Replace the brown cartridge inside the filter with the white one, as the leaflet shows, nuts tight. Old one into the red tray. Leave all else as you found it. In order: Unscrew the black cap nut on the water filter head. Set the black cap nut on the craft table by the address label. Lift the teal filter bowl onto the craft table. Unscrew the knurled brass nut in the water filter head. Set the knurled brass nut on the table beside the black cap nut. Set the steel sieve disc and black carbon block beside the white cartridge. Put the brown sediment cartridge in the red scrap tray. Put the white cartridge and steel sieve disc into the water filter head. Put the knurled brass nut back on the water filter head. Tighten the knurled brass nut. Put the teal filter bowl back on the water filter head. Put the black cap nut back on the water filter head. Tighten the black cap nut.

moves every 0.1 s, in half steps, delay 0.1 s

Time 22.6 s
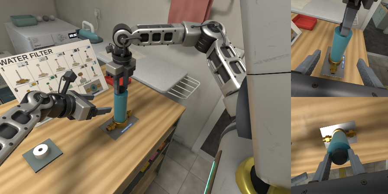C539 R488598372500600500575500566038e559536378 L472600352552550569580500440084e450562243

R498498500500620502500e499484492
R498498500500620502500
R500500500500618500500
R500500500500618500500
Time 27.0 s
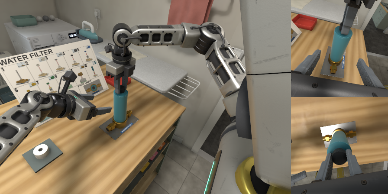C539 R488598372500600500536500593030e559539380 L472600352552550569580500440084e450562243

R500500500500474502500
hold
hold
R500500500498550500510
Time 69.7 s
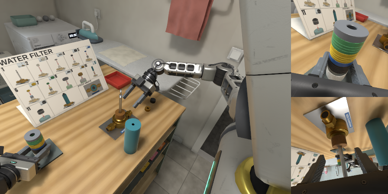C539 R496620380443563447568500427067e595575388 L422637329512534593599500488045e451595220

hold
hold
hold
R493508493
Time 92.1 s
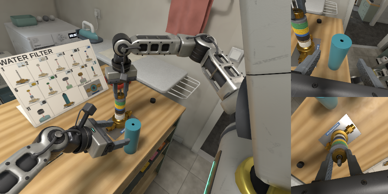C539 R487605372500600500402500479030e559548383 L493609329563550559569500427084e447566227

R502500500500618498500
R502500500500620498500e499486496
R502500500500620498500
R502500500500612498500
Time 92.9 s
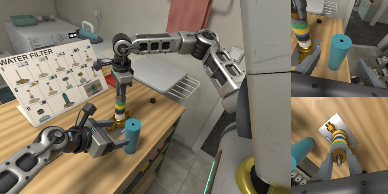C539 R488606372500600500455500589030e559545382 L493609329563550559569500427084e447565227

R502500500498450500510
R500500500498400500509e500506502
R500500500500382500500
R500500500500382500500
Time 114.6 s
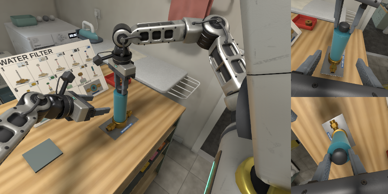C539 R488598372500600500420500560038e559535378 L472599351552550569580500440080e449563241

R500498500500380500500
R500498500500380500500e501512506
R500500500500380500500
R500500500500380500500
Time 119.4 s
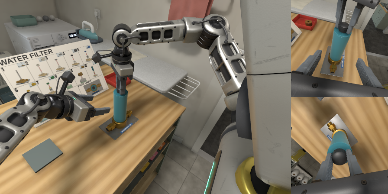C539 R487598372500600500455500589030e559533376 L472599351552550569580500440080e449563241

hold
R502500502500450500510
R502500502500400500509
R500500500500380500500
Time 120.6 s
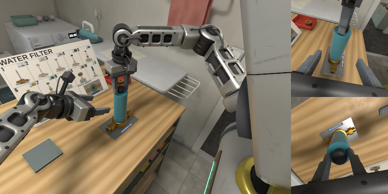C539 R488598372500600500431500427039e559541380 L472599351552550569580500440080e449563241

R500500500500382500500
R500502500500380500500
R498500500500380500500e499512504
R500500500500380500500
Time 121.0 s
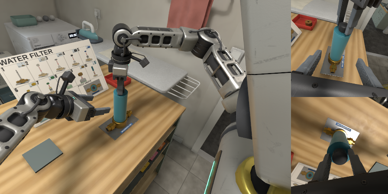C539 R488598372500600500524500403039e559545382 L472599351552550569580500440080e449562241

R500500500500382502500
R500502500500382502500e502506502
R500500500500380500500
R500498500500380500500
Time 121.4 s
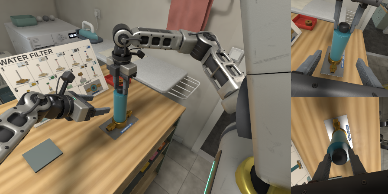C539 R488598372500600500591500458039e559546382 L472599351552550569580500440080e449563242

R500500500500382500500
R500502500500382500500
R500500500500380500500e498506502
R500500500500380500500
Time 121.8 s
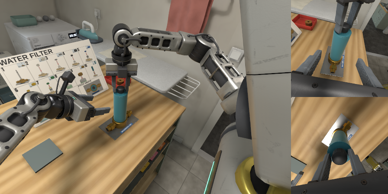C539 R487598372500600500594500534039e559549383 L472599351552550569580500440080e449563241

R500500500500398500460
R500502500500480500500
R500500500500568500500
R500500500500610500500e503486496
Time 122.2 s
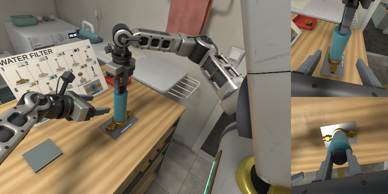C539 R488598372500600500566500575030e558550383 L472599351552550569580500440080e449562242

R500500500500620500500
R500500500500620500500
R500500500500620500500
R500500500500620498500e501486496
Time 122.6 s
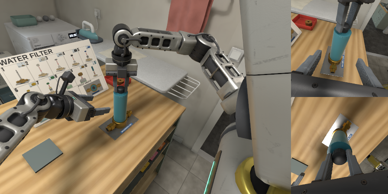C539 R488598372500600500600500497030e559548383 L472599351552550569580500440080e449563241

R500500500500620498500
R500500500500618500500
R500500500500618500500
R500500500498620498500e499484494
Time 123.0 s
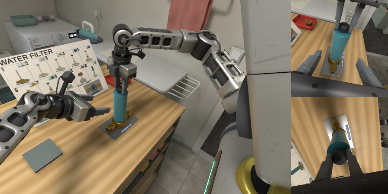C539 R488598372500600500561500420030e559545382 L472599351552550569580500440080e449562242

R500500500498620500500
R500500500498620500500
R500500500498620498500
R500500500498620500500
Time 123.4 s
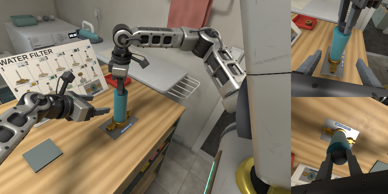C539 R488598372500600500476500403030e559542381 L472599351552550569580500440080e449563241

R500500500500620500500e501484494
R500500500500618500500
R500500500500618500500
R500500500500620500500e499482492
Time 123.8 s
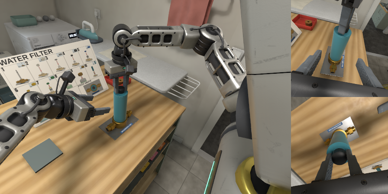C539 R488598372500600500409500458030e559539380 L472599351552550569580500440080e449562242

R500500500500620500500
R500500500500620500500
R500500500500620500500e498480489
R500500500500618500500
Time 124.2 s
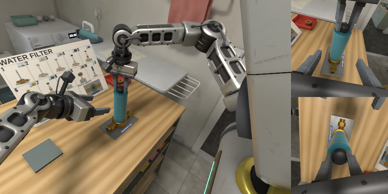C539 R488598372500600500410500544030e559535378 L472599351552550569580500440080e449563242

R500500500500610500500
R500500500498570500500
R500500500498526500500
hold
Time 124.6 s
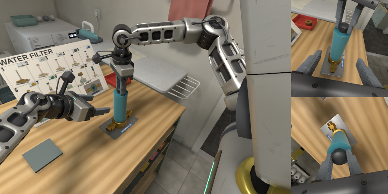C539 R488598372500600500455500589030e559533376 L472599351552550569580500440080e449563241

hold
R500500500500450500510
R500500500500400500508
R500500500498382500500e501516508
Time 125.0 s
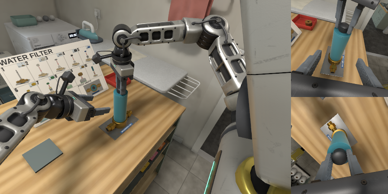C539 R487598372500600500434500575040e559535378 L472599351552550569580500440080e449563241

R500500500498382500500
R500500500500380500500
R500500500500380500500
R500500500500382500500
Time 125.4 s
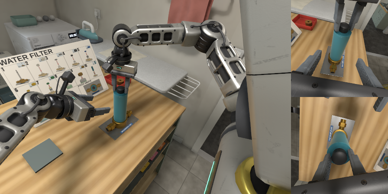C539 R488598372500600500400500496038e559539379 L472599351552550569580500440080e449563241

R500500500500382502500e501512506
R500500500500380502500
R500500500500380500500
R500502500500380500500
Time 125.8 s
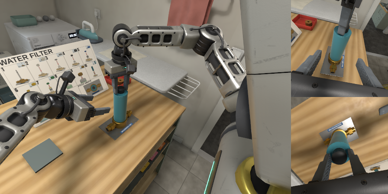C539 R488598372500600500440500420038e559542381 L472599351552550569580500440080e449562241

R500502500500382502500e501510504
R502500500500382502500
R500498500500380500500
R500500500500380500500
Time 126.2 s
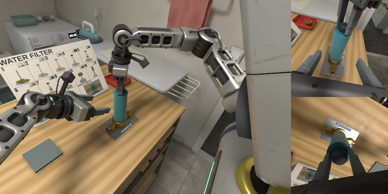C539 R488598372500600499524499403038e559545382 L472599351552550569580500440080e449563241

R500500500500382500500
R500500500500382500500e500508502
R500500500500380502500
R500500500500380502500
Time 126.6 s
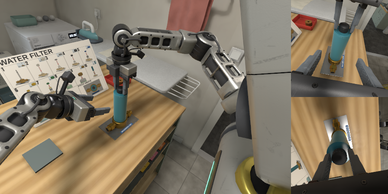C539 R488598372500600500591500458038e559547383 L472599351552550569580500440080e449563241

R500502500500380500500
R500500500500382500500e498506502
R500500500500382500500
R500500500500380500500
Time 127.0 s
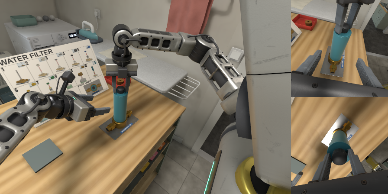C539 R488598372500600500590500544038e559549383 L472599351552550569580500440080e449562242

R500500500500396500461
R500500500500480500500e500494498
R500500500500570500500
R500500500500612500500
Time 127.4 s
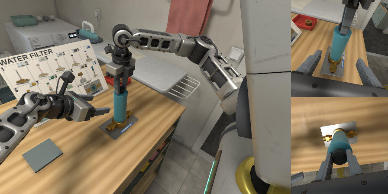C539 R488598372500600500566500575030e559549383 L472599351552550569580500440080e449563242

R500500500500618500500
R500500500500618498500
R500500500500620498500e501486496
R500500500500620498500
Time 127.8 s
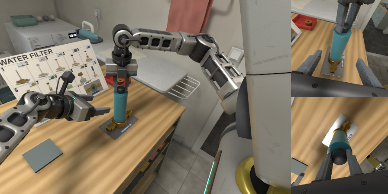C539 R488598372500600500600500497030e559548383 L472599351552550569580500440080e449562242

R500500500500620498500
R500500500500620498500
R500500500498620498500e499488496
R500500500498618498500
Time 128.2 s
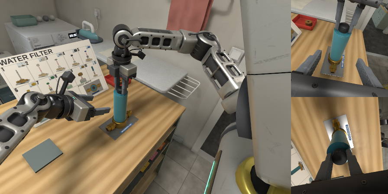C539 R488598372500600500560500420030e559545382 L472599351552550569580500440080e449562242

R500500500498618498500
R500500500498620498500e499484494
R500500500498620500500
R500500500498620500500
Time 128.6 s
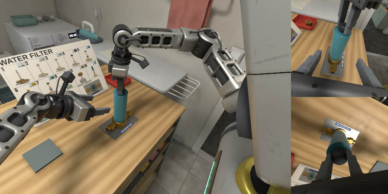C539 R488598372500600500476500403030e559542381 L472599351552550569580500440080e449562241

R500500500498620500500
R500500500498620500500e499486494
R500500500498620500500
R500500500500618500500
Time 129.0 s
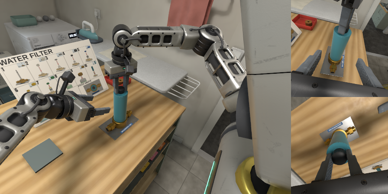C539 R488599372500600500409500458030e559539380 L472599351552550569580500440080e449563241

R500500500500618500500e499480492
R500500500500620500500
R500500500500620500500
R500500500500620500500
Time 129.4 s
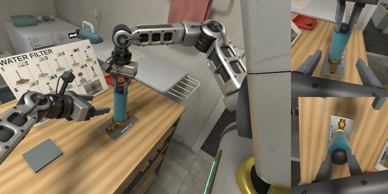C539 R488599372500600500410500544030e559536378 L472599351552550569580500440080e449562242

R500500500500610500500e498480487
R500500500500570500500
hold
hold
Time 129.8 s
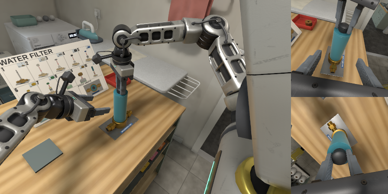C539 R488599372500600500455500589030e559533376 L472599351552550569580500440080e449563242

hold
R500500500500452500510
R500500500500402500508
R500500502500384500500
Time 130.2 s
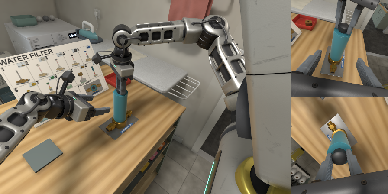C539 R488599372500600500435500576040e559535377 L472599351552550569580500440080e449563241

R500500500500384500500
R500500500500384500500
R500500500500382500500e501512506
R500500500500382500500
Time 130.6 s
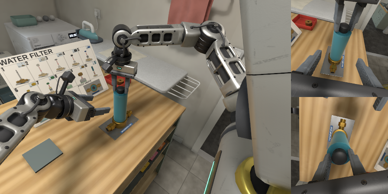C539 R488599372500600500400500499038e559539379 L472599351552550569580500440080e449562241

R500500500500384500500
R500500500500384502500
R500500500500382502500e501510504
R500500500500382500500
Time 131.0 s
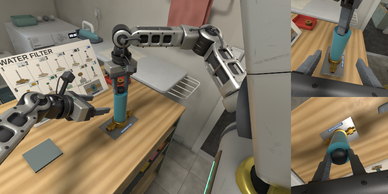C539 R488599372500600500437500423038e559542381 L472599351552550569580500440080e449563242

R500500500500384500500
R500500500500384500500
R500500500500382500500
R500500500500382500500e500506502
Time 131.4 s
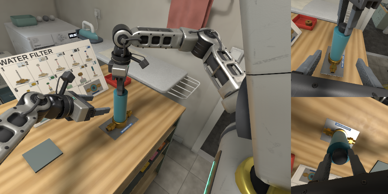C539 R488598372500600500519500402038e559545382 L472599351552550569580500440080e449563241

R500500500500384500500
R500500500500384500500
R500502500498382500500
R500500500498382500500
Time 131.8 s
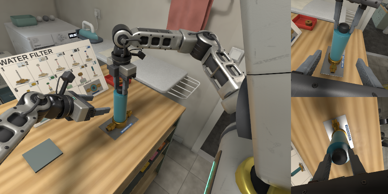C539 R488598372500600500588500452038e559547382 L472599351552550569580500440080e449563241

R500500500500384502500e502506502
R500500500500384502500
R500500500500382500500
R500500500500382500500
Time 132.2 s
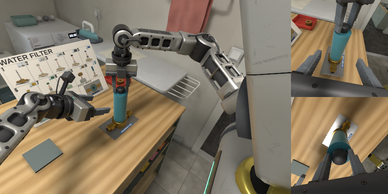C539 R488599372500600500593500536038e559549383 L472599351552550569580500440080e449563241

R500500500500400500461
R500500500500482500500e500498500
R500500500500568500500
R500500500500610500500
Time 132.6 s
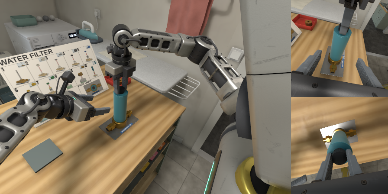C539 R488598372500600500573500568030e559550383 L472599351552550569580500440080e449562242

R500500500500620498500e501488496
R500500500500620498500
R500500500500620498500
R500500500500620498500
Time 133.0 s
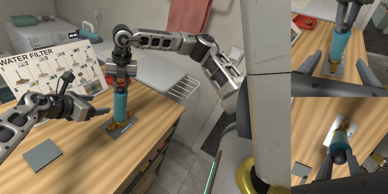C539 R488599372500600500599500487030e559548383 L472599351552550569580500440080e449563242

R500500500500620498500e499486496
R500500500498620498500
R500500500498618498500
R500500500498618498500e499486494
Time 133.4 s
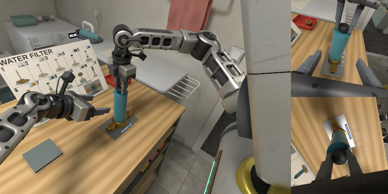C539 R488599372499600500552500415030e559545382 L472599351552550569580500440080e449562242

R500500500498620498500
R500500500498620498500
R500500500498620500500
R500500500498620500500e499482494
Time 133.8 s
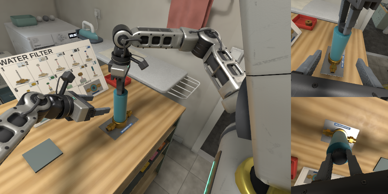C539 R488599372500600500467500406030e559543381 L472599351552550569580500440080e449563241

R500500500498620500500
R500500500498620500500
R500500500500618500500
R500500500500618500500
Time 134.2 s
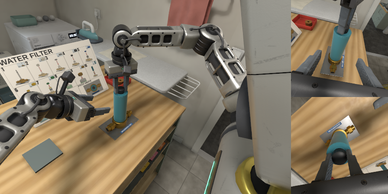C539 R488599372500600500406500467030e559539380 L472599351552550569580500440080e449563241

R500500500500620500500e499482492
R500500500500620500500
R500500500500612500500
R500500502500572500500
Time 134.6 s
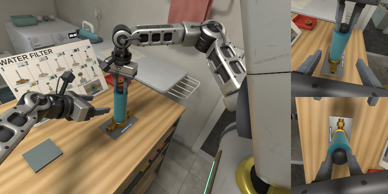C539 R488599372500600500414500551031e559536378 L472599351552550569580500440080e449562241

hold
hold
hold
R500500500500504500529
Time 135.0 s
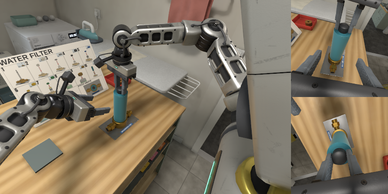C539 R488599372500600500426500567030e559536378 L472599351552550569580500440080e449563241

hold
hold
hold
R500490500
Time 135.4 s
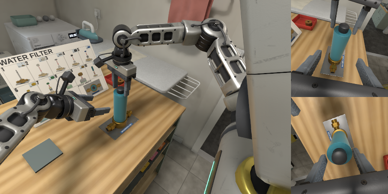C539 R488599372500600500427500568059e559536378 L472599351552550569580500440080e449562242

R500474500
R502456498
R509446494500496500500
R528452483500486500500e525476494
